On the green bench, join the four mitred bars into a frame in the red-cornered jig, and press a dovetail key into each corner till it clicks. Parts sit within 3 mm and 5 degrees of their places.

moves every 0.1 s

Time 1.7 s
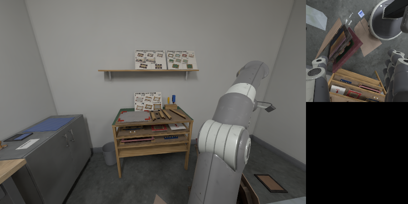C516 R609566367500600500410500456152t500408676i530590678m500590678r470590678e543540309 E474517

R500502501
B503500499
B511500496
B521500492
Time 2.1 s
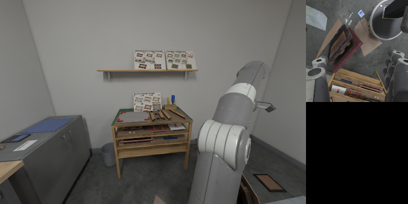C516 R609566367500600501410500456152t500408676i530590678m500590678r470590678e543540308 E474517

B530500488
B539499484
B546499480
B553499477
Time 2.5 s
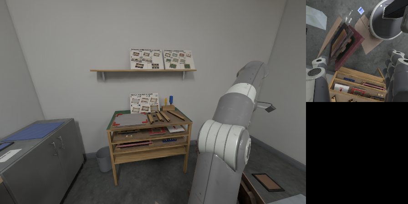C516 R609567367500600500410500456152t500408676i530590678m500590678r470590678e544540306 E474517

B558498473
R500501502 B562498470
B565498471
B567498470
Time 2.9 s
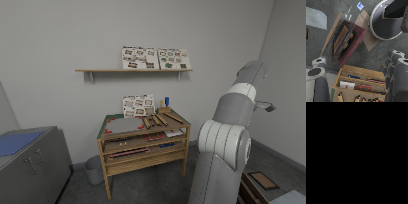C516 R609566367500600500410500456152t500408676i530590678m500590678r470590678e544540306 E474517

B567498470
R500502501 B566498471
B563498472
B558498474
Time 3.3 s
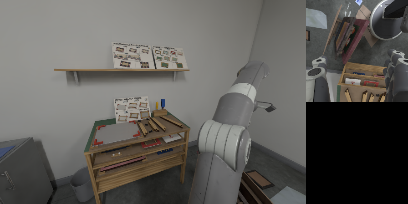C516 R609566367500600500410500456152t500408676i530590678m500590678r470590678e545540306 E474517

B553499478
B546499481
B537499483
B528499487
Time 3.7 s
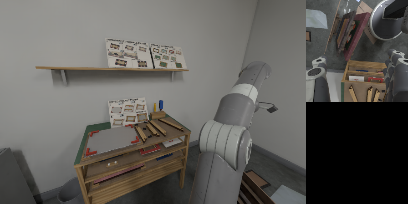C516 R612566367501600500410501456152t500408676i530590678m500590678r470590678e549541309 E474517

B519500493
R509503501 B510500497
B506500495
B512500489
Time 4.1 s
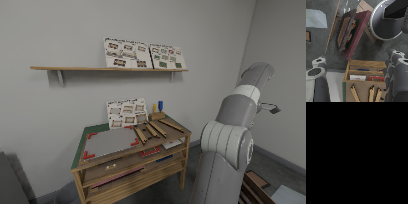C516 R614567366500600500410500456152t500408676i530590678m500590678r470590678e550541310 E474517

B523499481
B534499474
B546499471
R513505503 B553498462
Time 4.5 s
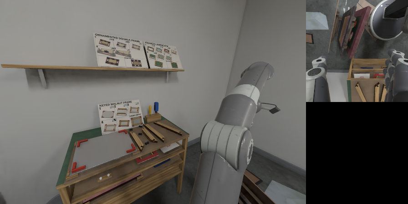C516 R614566366500600500410500456152t500408676i530590678m500590678r470590678e552541307 E474517

B558497455
B562497453
B564497452
B565497451
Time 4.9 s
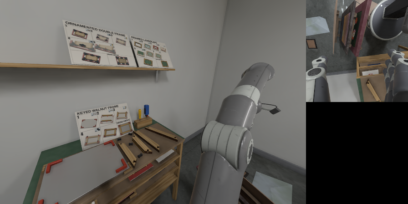C516 R615567366500600500410500456152t500408676i530590678m500590678r470590678e552542306 E474517

R503497496 B564497452
B560497454
B554497459
B546498465
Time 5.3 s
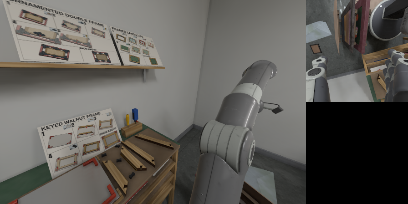C517 R612567362500600500410500456152t500408676i530590678m500590678r470590678e547540299 E474517

R497496493 B537498474
B527499481
B516499490
R500500497 B505499498
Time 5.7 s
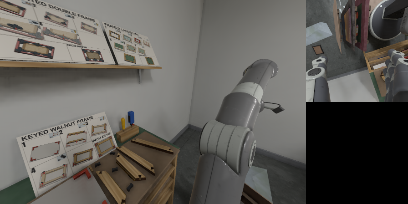C517 R612566362500600500410500456152t500408676i530590678m500590678r470590678e546539300 E474517

B500499506
B499499517
B499499531
R499502500 B499499544
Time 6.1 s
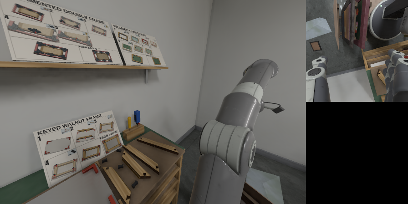C517 R612566362500600500410500456152t500408676i530590678m500590678r470590678e547539300 E474517

R500501500 B499499554
B499499563
R500501500 B500499571
B501499575
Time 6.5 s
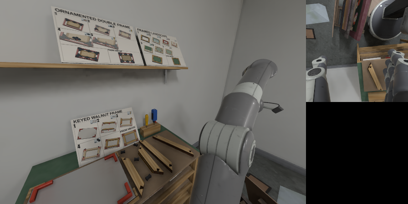C517 R611566362500600500410500456152t500408676i530590678m500590678r470590678e547539300 E474517

B501499575
B501499573
B501499568
B501499561
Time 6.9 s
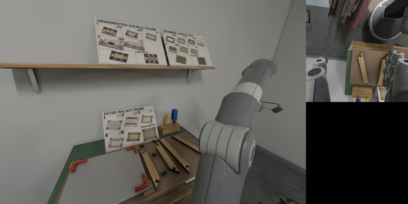C517 R611566362500600500410500456152t500408676i530590678m500590678r470590678e547539300 E474517

B501499552
R501501498 B501499540
B501499528
R502501498 B501499514
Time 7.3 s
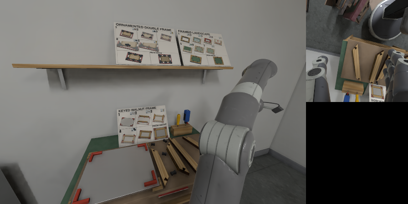C517 R611566362500600500410500456152t500408676i530590678m500590678r470590678e546539300 E474517

R502501498
hold
hold
hold
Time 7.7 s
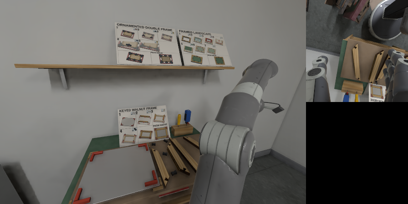C517 R612566362500600500410500456152t500408676i530590678m500590678r470590678e546539300 E474517

B500500500
hold
Re498496503
R500502499e496491502
Re495489501
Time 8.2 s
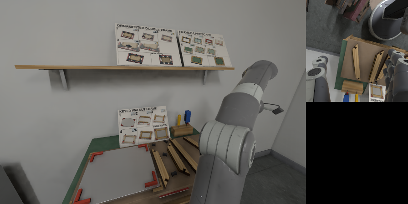C517 R612568362500600500410500456152t500408676i530590678m500590678r470590678e545539300 E474517

Re495487500
Re495484499
Re495482499
Re495481499
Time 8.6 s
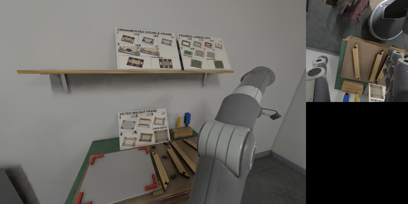C517 R612575362500600500410500456152t500408676i530590678m500590678r470590678e543538297 E474517

R501501499e495479500
Re495478500
Re496478500
Re496479500
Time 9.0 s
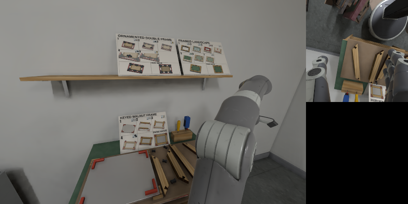C517 R612584362500600500410500456152t500408676i530590678m500590678r470590678e541537295 E474517

Re497479501
Re497479501
Re497479501
Re498480502
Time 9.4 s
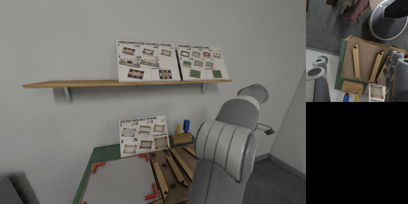C517 R612593362500600500410500456152t500408676i530590678m500590678r470590678e540536294 E474517

Re499482503
Re499485503
R500500499e499487504
Re499490504
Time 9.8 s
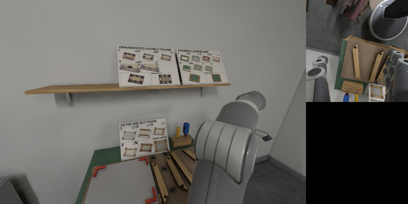C517 R612600362500600500410500456152t500408676i530590678m500590678r470590678e539536293 E474517

Re500492504
R501500499
hold
hold
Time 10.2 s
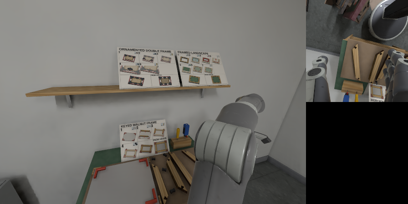C517 R612602362500600500410500456152t500408676i530590678m500590678r470590678e539536293 E474517

hold
E500501
E499516
E497545
E494578
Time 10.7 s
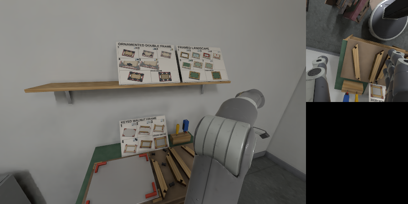C521 R611601363500600500410500456152t500408676i530590678m500590678r470590678e539534294 E473521

E492604
E491614
E492604
E494577
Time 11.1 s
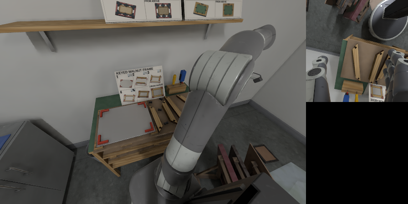C547 R607591372500600500412500453152t500408676i530590678m500590678r470590678e537525301 E471547

hold
hold
hold
hold
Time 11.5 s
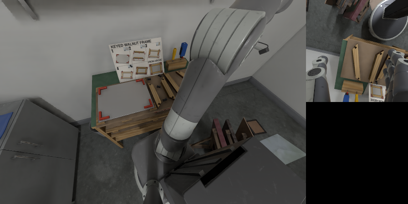C555 R605589376500600500412500452152t500408676i530590678m500590678r470590678e536522304 E471556

hold
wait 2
R499504501500493500500t500507500i500493500m500493500r500493500
R497508504500485500500t500512500i500488500m500488500r500488500
R495514509500475500500t500511500i500489500m500489500r500489500
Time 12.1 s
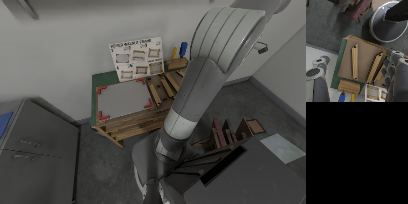C555 R605590377500600500418500443145t500414677i530583679m500583679r470583679e536522304 E471556

R493518512500467500500t500509499i500490499m500490499r500490499
R491520514500462500500t500507499i500489499m500489499r500489499
R490521515500460500500t500506500i500489500m500489500r500489500
R490521515501458500500t500507500i500488500m500488500r500488500
